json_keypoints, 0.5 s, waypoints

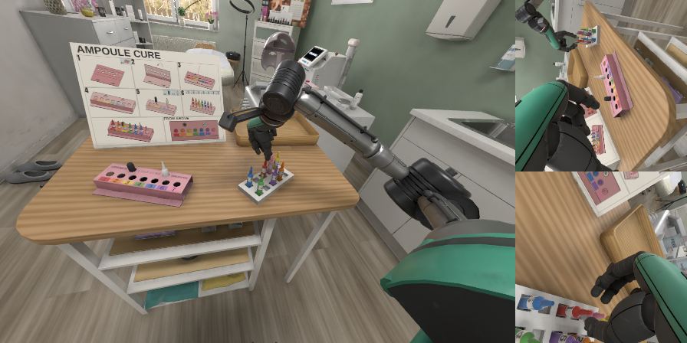R 518 -287 924, -8 -30 -95, 100 -3 -7, 24, tips 15 27 124, 24 66 125, 6 66 126, -10 40 66, -22 39 60. L 539 314 1008, 59 -21 -78, 32 95 -1, 61, tips 15 5 124, 15 -99 126, 6 -44 74, -10 -40 66, -21 -39 60. Base. Head -30 28. Camera 187 -46 1199, 63 -44 -65, -48 -87 12
{"right": {"points": [526.9, -250.6, 1038.3, 495.8, -286.1, 925.8, 539.4, -287.6, 922.8], "thumb": [15.1, 27.3, 124.5], "index": [23.5, 66.2, 125.2], "middle": [6.0, 66.1, 125.6], "ring": [-9.7, 40.1, 66.0], "little": [-21.7, 38.8, 59.6]}, "left": {"points": [468.1, 338.6, 1101.5, 552.1, 352.2, 1007.7, 526.2, 275.4, 1008.4], "thumb": [15.2, 4.9, 124.4], "index": [15.2, -98.7, 125.5], "middle": [6.3, -43.8, 74.3], "ring": [-10.0, -40.3, 65.7], "little": [-21.1, -38.6, 59.5]}, "base": [0.0, 0.0, 0.000], "head": [-0.520, 0.490]}

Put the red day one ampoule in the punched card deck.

{"right": {"points": [525.6, -256.6, 1029.7, 493.0, -294.6, 918.4, 536.8, -295.9, 914.7], "thumb": [15.3, 28.1, 124.5], "ring": [-9.7, 40.1, 66.1], "little": [-21.6, 38.7, 59.6]}, "left": {"points": [467.9, 338.8, 1100.9, 552.0, 352.6, 1007.1, 526.0, 275.5, 1007.7], "thumb": [15.2, 5.9, 124.2], "index": [14.8, -98.8, 125.5], "middle": [6.3, -43.5, 73.7], "ring": [-10.1, -40.3, 65.7], "little": [-20.7, -38.6, 59.7]}, "base": [0.0, 0.0, -0.001]}
